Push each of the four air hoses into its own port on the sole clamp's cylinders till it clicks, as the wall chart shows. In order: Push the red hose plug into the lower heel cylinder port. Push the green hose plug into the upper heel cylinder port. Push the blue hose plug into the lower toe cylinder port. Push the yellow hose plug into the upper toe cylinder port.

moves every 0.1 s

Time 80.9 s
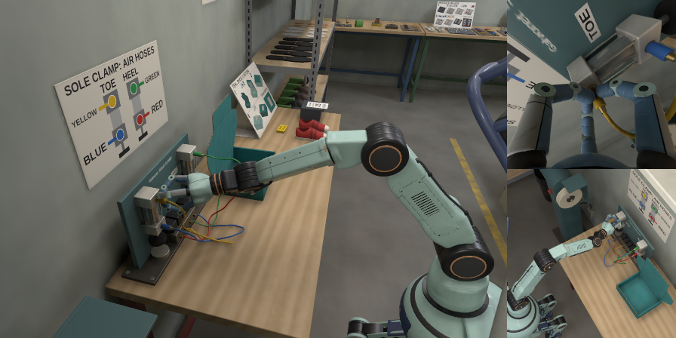C534 R436645431403520490518541411004t500496624i512509632m489499630e576600419

R498498497t500501500i495497497m505500497
R500498496t500499500i501501500m499501500
R504500494500500501500t500497500i503502500m498502500
R508501493t500495502i504504500m496503500
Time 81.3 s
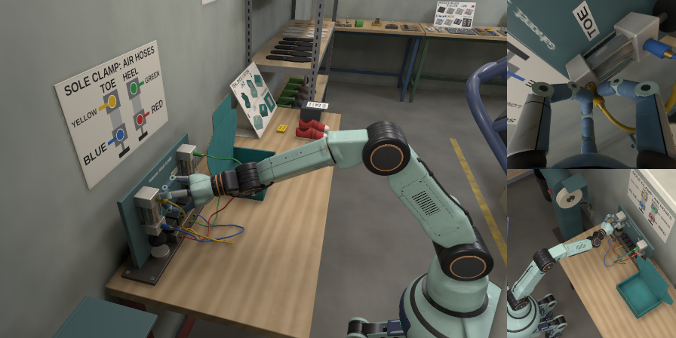C534 R437645430402520490517542411009t500493625i515510633m487499631e576599419

R506501495501499501500t500488506i507505500m492508501
Rt500485508i507503500m493510502
R500501500500500500500t500487506i503500500m496508502
Rt500502503i496496500m505502501
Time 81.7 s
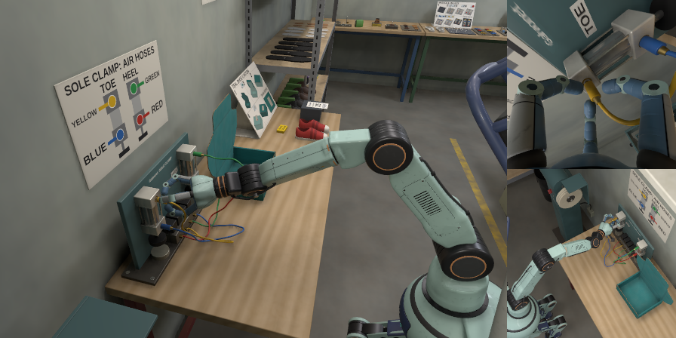C534 R439646429402519490518542411028t500478633i520513633m481509632e577598419

R500500500i496497500m505500501
Ri496497500m505498500
Rt500505500i496497500m505498500
Rt500504500i496497500m505497500
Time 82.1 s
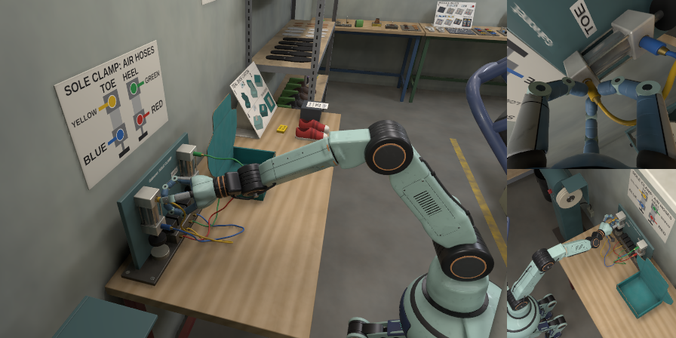C534 R439646429402519490518542411014t500486633i515509633m487507633e577598419

Rt500504500i495497500m505497500
Rt500503498i495497497m505497497
Rt500509493i487492490m513493490
Rt500515488i480488483m520489482
